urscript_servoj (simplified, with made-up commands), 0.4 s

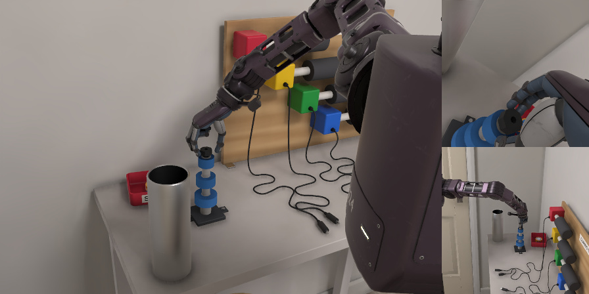R joints 34 106 -77 92 -26 24 107, 316 -522 186, -1 0 -100, 97 24 -1, 33, tips 13 16 104, 20 62 106, 5 62 106, -8 34 56, -18 33 50. Torso joints 853. Base. Camera 255 379 642, 3 -89 -45, -100 -4 2
servoj([0.6008, 1.8445, -1.3479, 1.6085, -0.4511, 0.4249, 1.8735])
rq_move(150)
set_thumb([0.013, 0.016, 0.104])
set_index([0.020, 0.062, 0.106])
set_middle([0.005, 0.062, 0.106])
set_ring([-0.008, 0.034, 0.056])
set_little([-0.018, 0.033, 0.050])
set_torso([0.853])
set_base([0.000, 0.000, 0.0000])

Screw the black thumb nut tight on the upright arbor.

servoj([0.7139, 1.6776, -1.2977, 1.2727, -0.5422, 1.0246, 1.3994])
rq_move(158)
set_thumb([0.013, 0.019, 0.105])
set_index([0.020, 0.059, 0.106])
set_middle([0.005, 0.059, 0.106])
set_ring([-0.008, 0.034, 0.055])
set_little([-0.018, 0.033, 0.049])
set_base([0.000, 0.000, -0.0002])
